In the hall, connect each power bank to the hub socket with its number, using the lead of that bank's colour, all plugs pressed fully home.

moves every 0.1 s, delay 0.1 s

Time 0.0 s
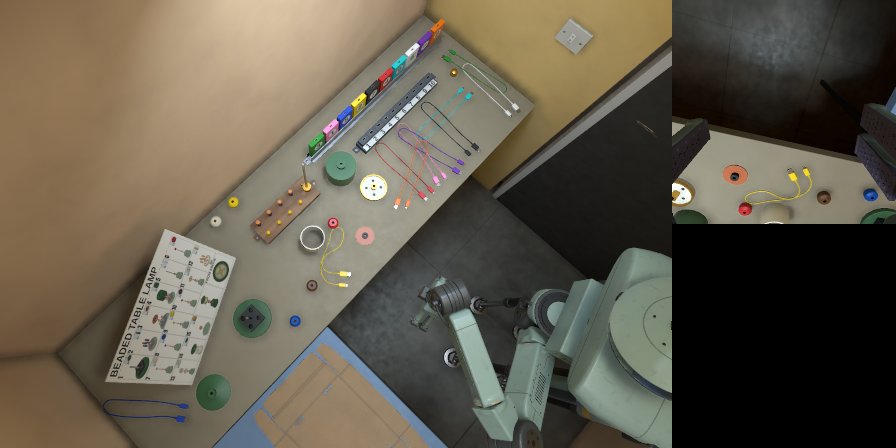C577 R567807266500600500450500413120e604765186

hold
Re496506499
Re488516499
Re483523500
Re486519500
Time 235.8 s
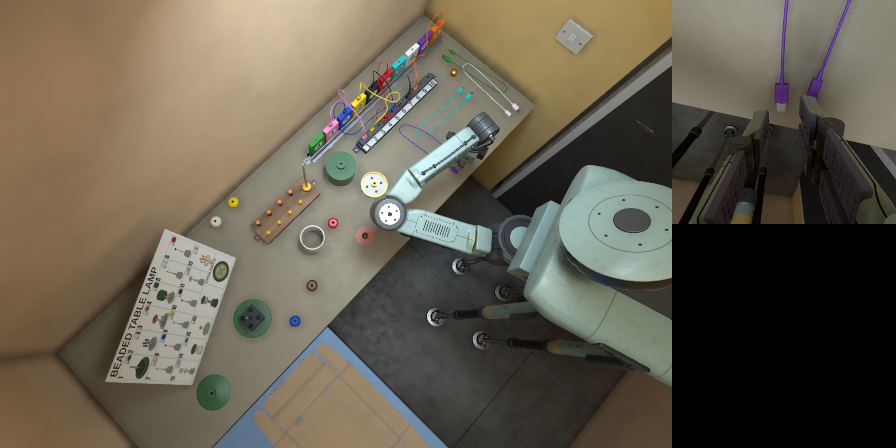C577 R610839384507600497550499587027e538795328

hold
hold
hold
R499500500
R499501499
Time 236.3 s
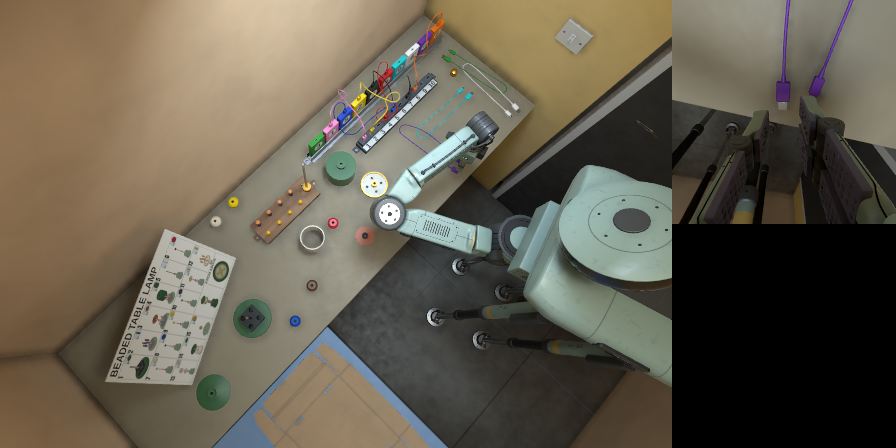C577 R610839384507600496550500587027e538795328

hold
R500500500
hold
hold
R493517504500502500500
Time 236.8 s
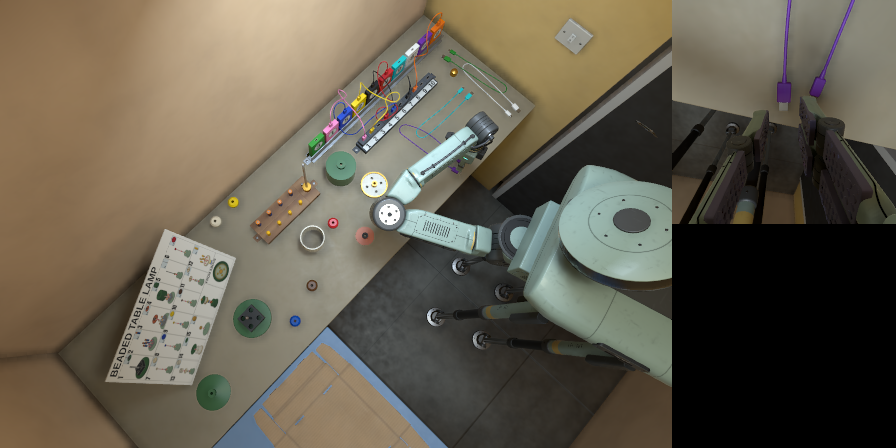C577 R610839384507600496550500587027e538795328

R487533508500503500500
R490533506500502500500e498517495
R497523502
R500514500
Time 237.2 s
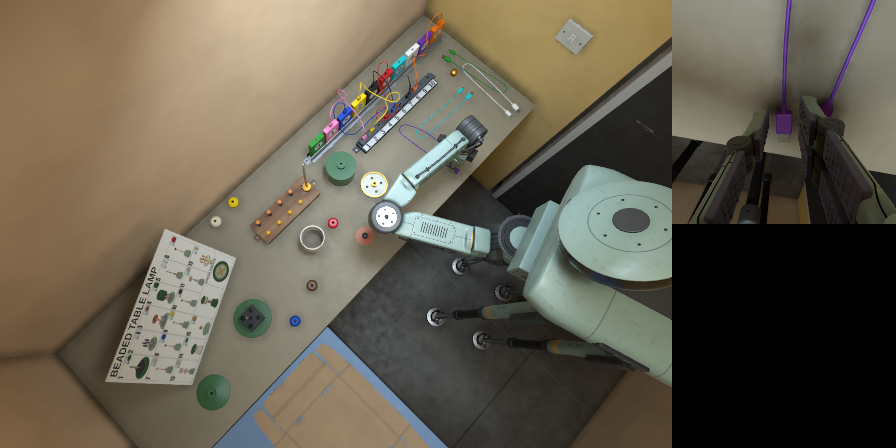C577 R606852386507600495552500585027e537802326

R500508500
R500505500
R500503500
hold
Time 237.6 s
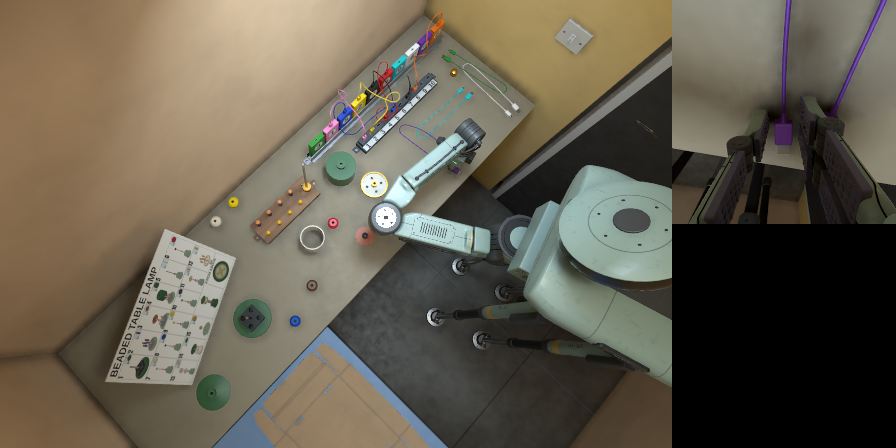C577 R606854386507600496552500585027e537803326

hold
R500502500500500500473
hold
hold
hold
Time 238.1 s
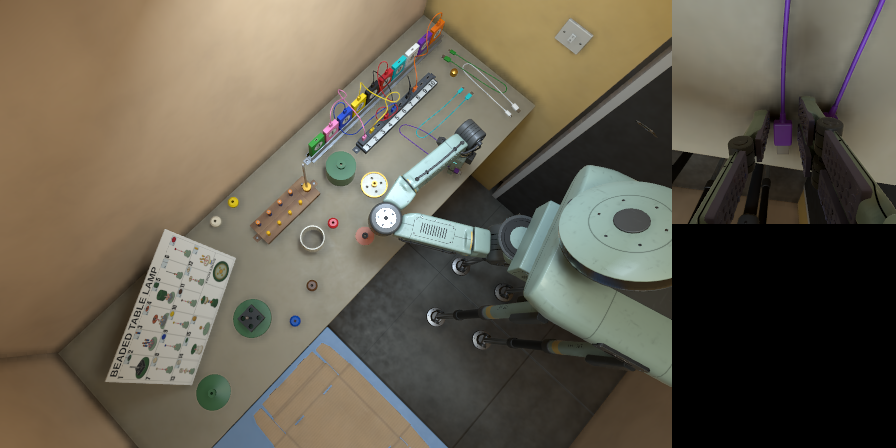C577 R606854387507600497553499585020e537804326

hold
hold
hold
hold
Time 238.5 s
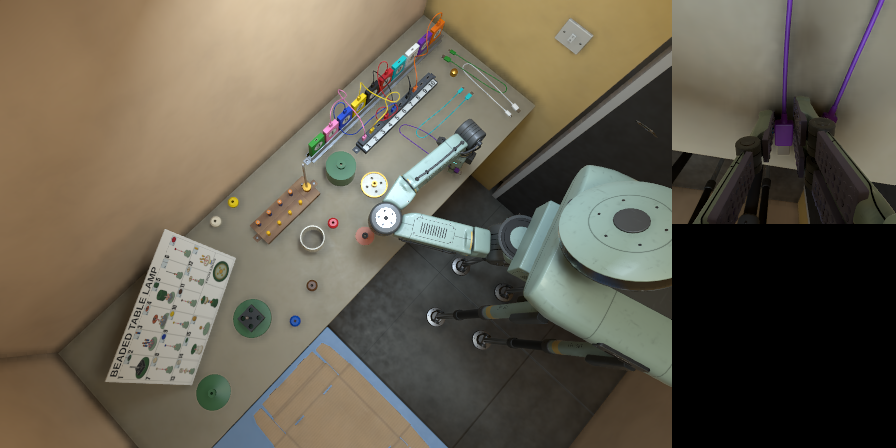C577 R606854387507600497553499585016e537804326

hold
hold
R499493499
R499482499
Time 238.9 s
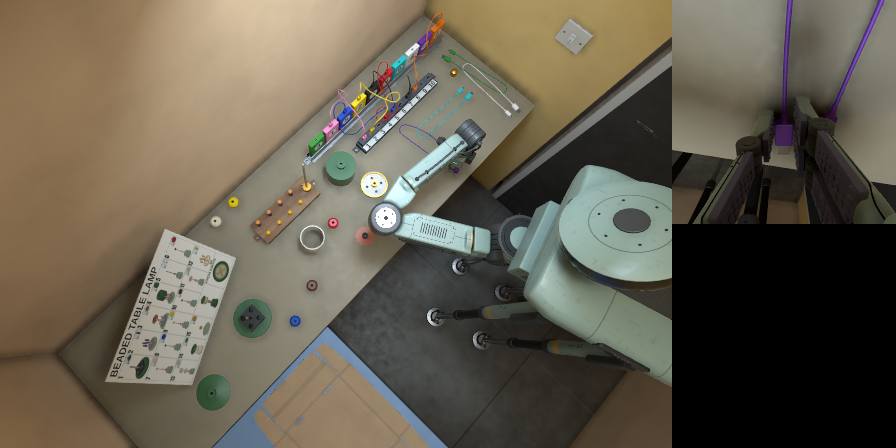C577 R606854386507600496553500585016e537803326

R500473500
R500467502501500501500e503479505
R498467510505501506500e503472507
R495469518510502511500
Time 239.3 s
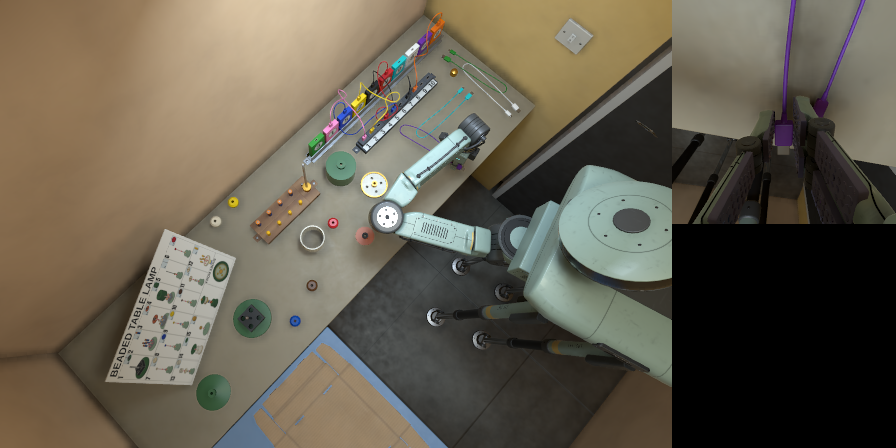C577 R605842387505600498553499585016e538794328

R494471522512502513500
R495472524512502513500
R495473526513503514500
R495476528513503514500
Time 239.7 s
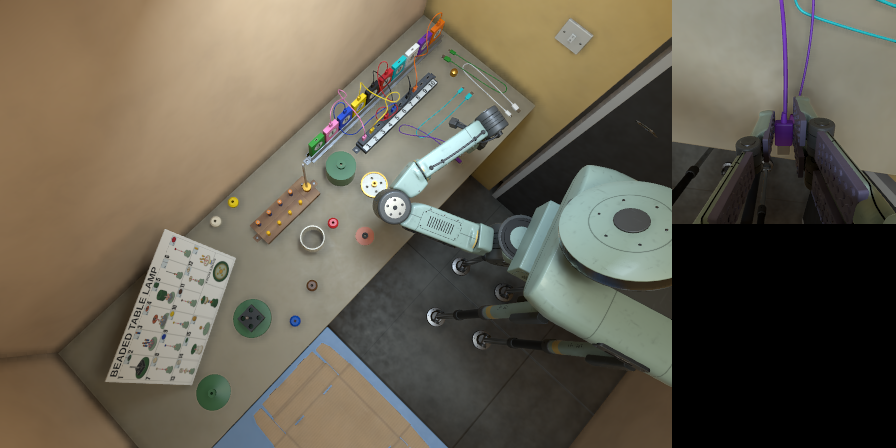C577 R603829397486598516556495583016e542782334

R496480530512502514500e513474515
R498484534512502515500e515474518
R499489536513502514500e516479519
R500493537513502514500
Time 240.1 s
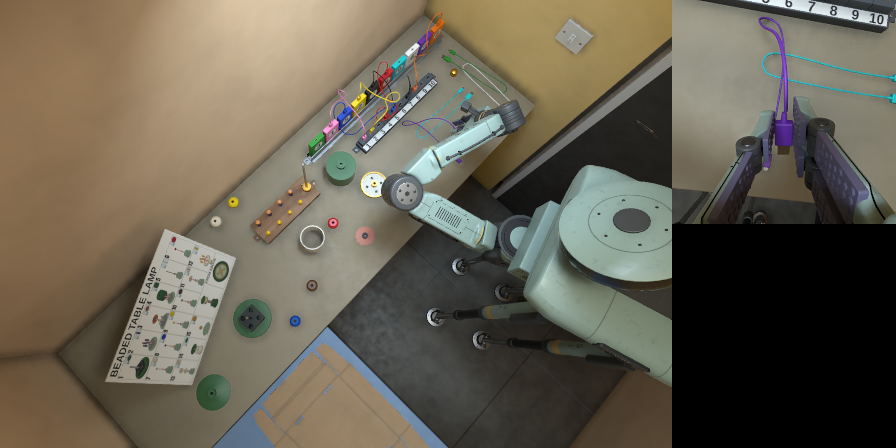C577 R602821409468590531560493580016e547774339

R500496537512503515500
R501499538512502515500
R501501538512502515500
R502502537512502515500e518501528
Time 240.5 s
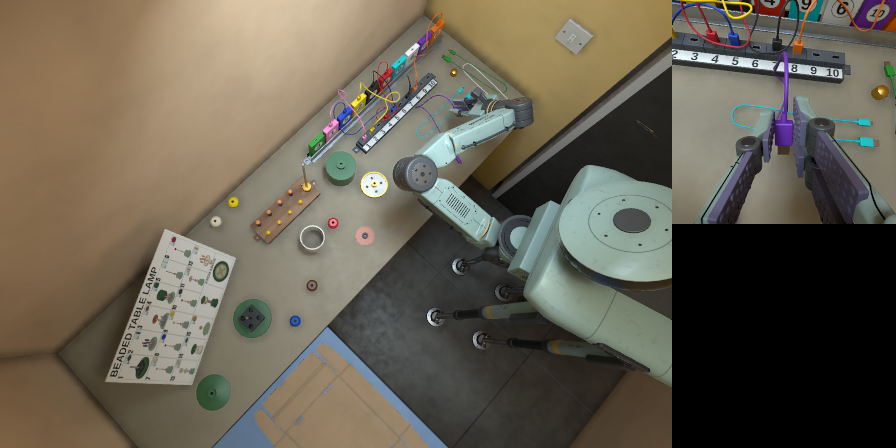C577 R602819426451573548564492577016e555767350

R503503536512502514500e516512530
R503506537512502515500e519512531
R504509535511501515500e523507530
R505513533511501515500e525507529
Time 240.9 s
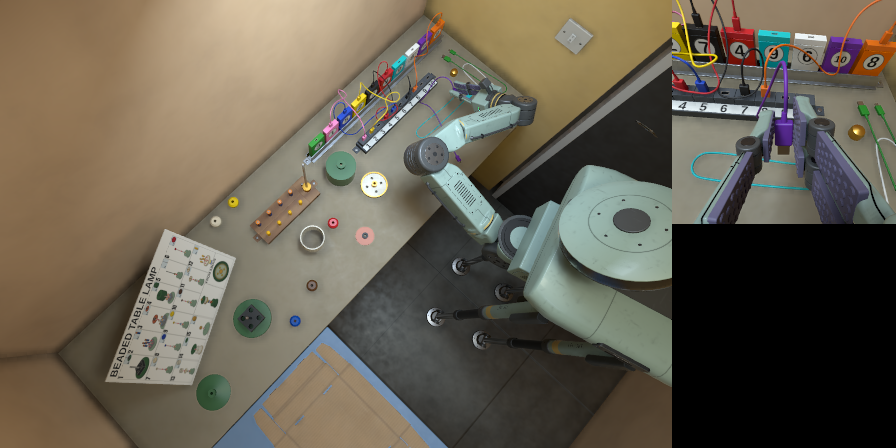C577 R603820444437548561567494574016e566770366

R498517531512501515500
R489520527511501515500
R482521525511501516500
R479520522510501515500
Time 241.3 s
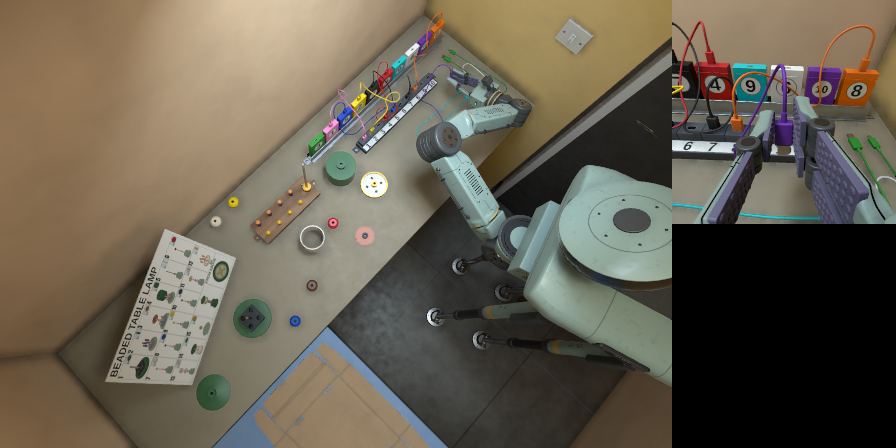C577 R601827457430522568569497572016e574776376

R481518518506501509500
R483516515
R485514513
R486514512e499505501
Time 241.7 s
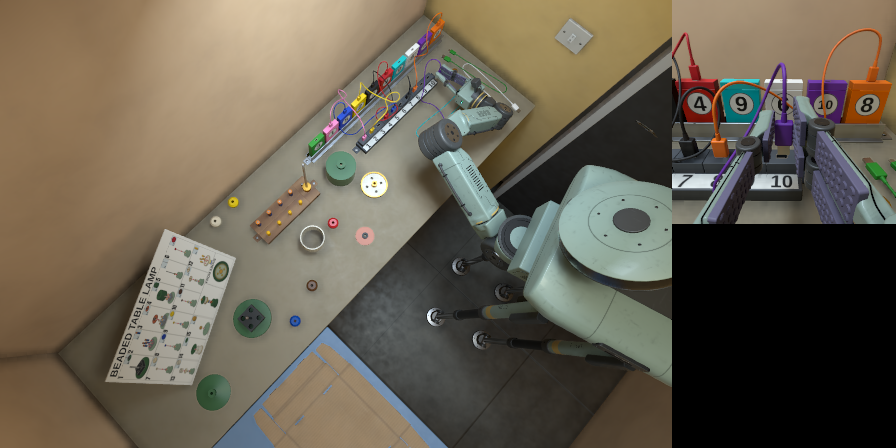C577 R594834465429508570570499572016e575781378

R490512509
R493510506
hold
R499502500
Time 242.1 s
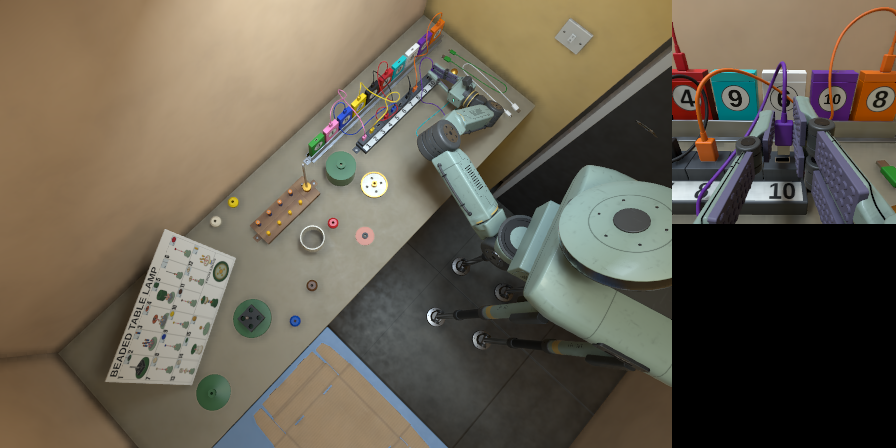C577 R590838469429509570570500572016e575783379

hold
hold
hold
hold
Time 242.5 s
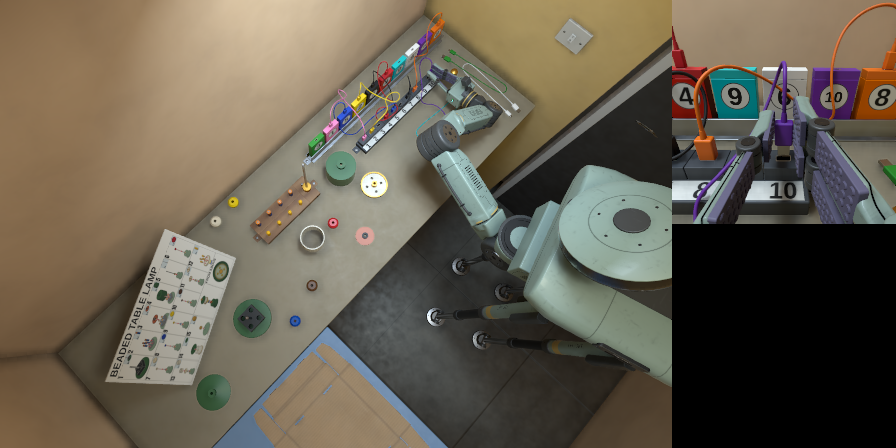C577 R590839469429509570570500572016e575783379

hold
hold
hold
hold
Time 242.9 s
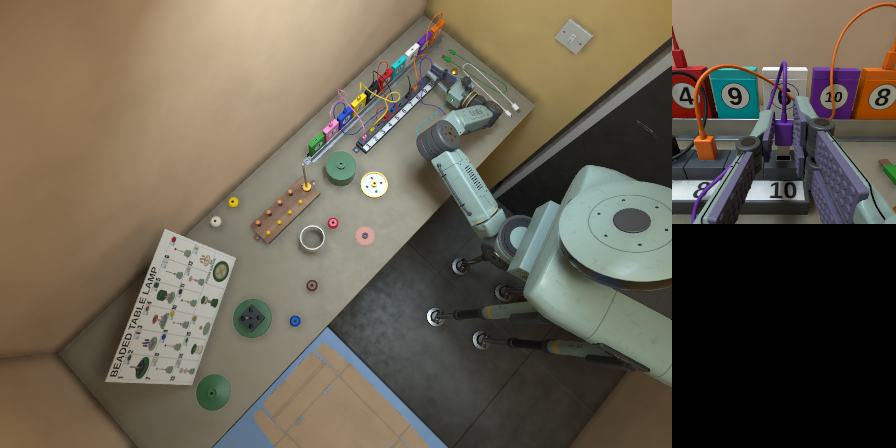C577 R590839469429509570570500572016e575783379

hold
hold
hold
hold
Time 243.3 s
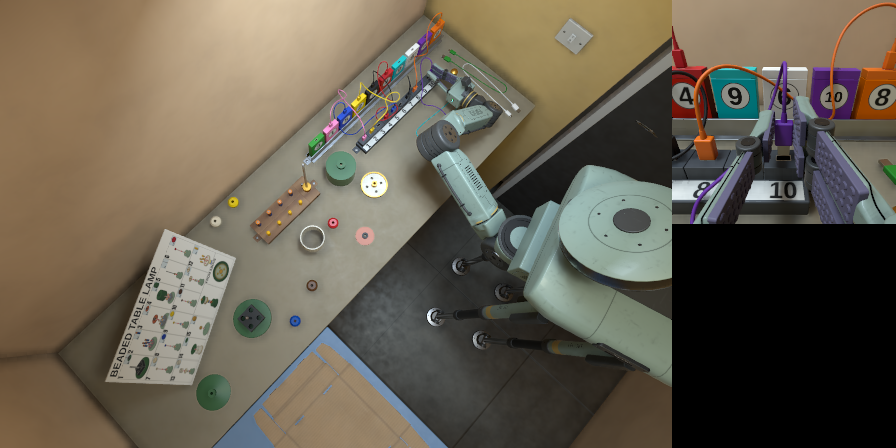C577 R590839469429509570570500572016e575783379

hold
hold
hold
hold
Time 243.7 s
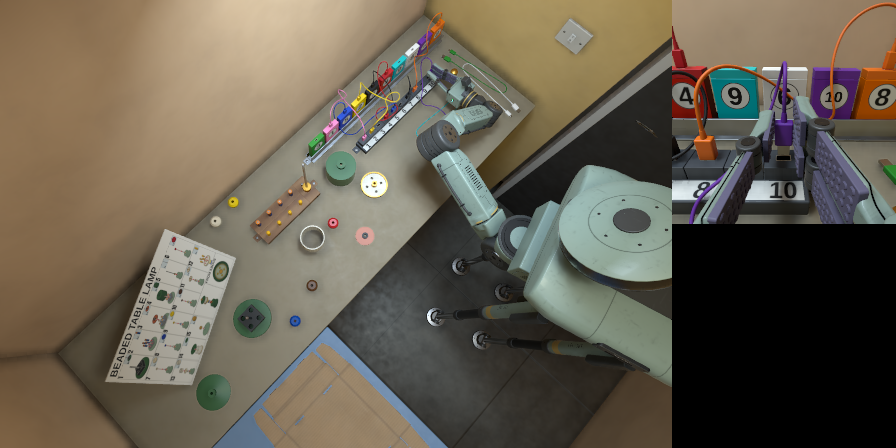C577 R590839469429509570570500572016e575783379

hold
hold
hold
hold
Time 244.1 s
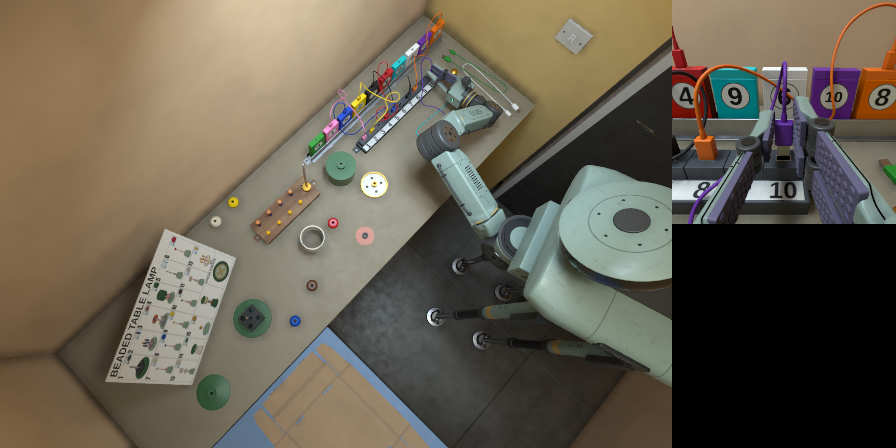C577 R590839469429509570570500572016e575783379

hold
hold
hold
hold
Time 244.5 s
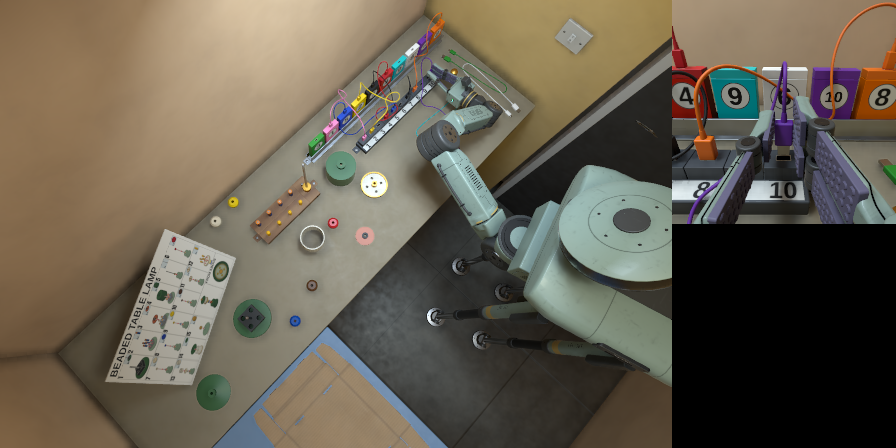C577 R590839469429509570570500572016e575783379

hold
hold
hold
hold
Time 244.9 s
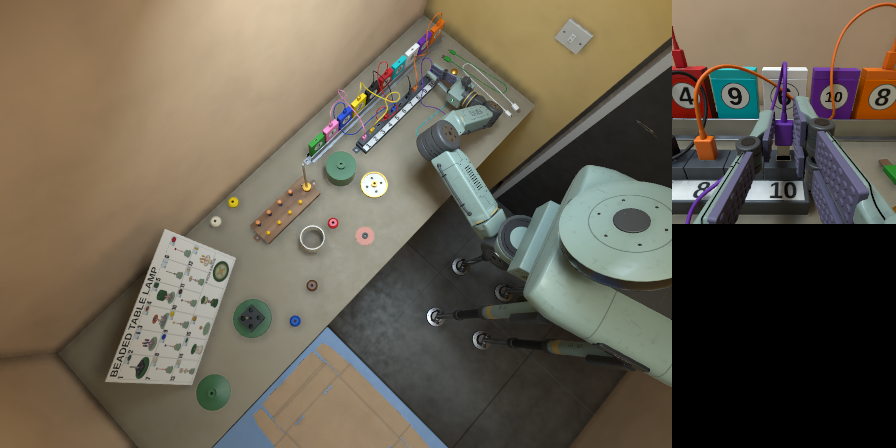C577 R590839469429509570570500572016e575783379

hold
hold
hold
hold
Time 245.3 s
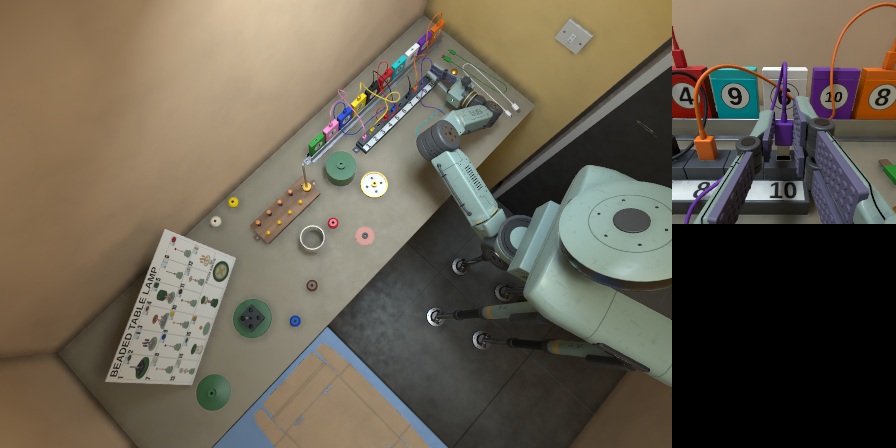C577 R590839469429509570570500572016e575783379

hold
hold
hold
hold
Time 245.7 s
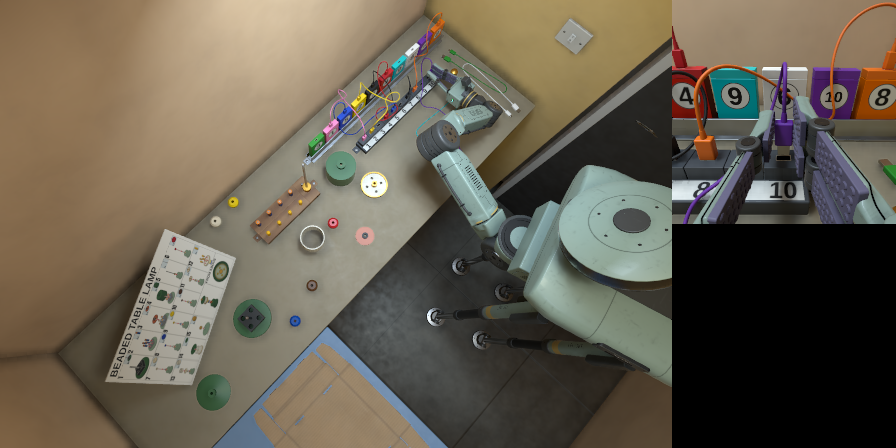C577 R590839469429509570570500572016e575783379

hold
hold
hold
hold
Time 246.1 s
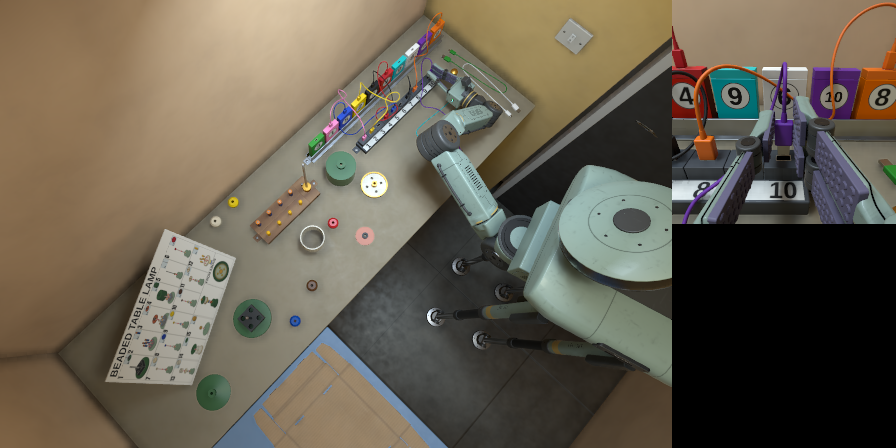C577 R590839469429509570570500572016e575783379

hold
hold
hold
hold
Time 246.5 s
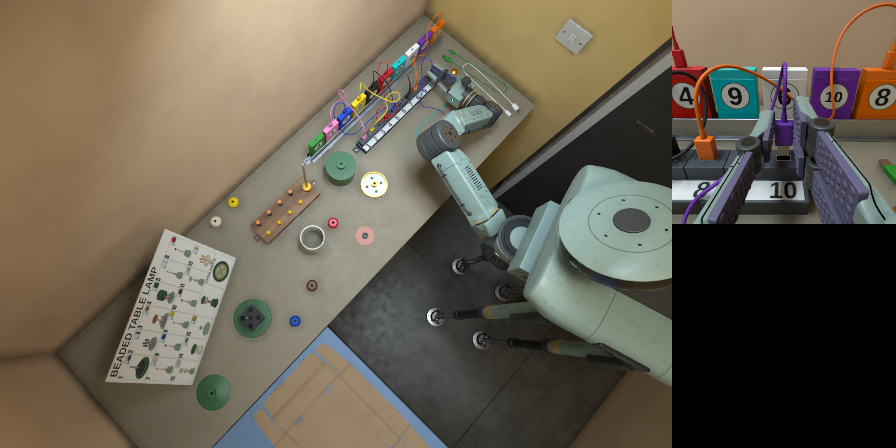C577 R590839469429509570570500572016e575783379

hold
R501501500
R501502499501500500500
R501504500
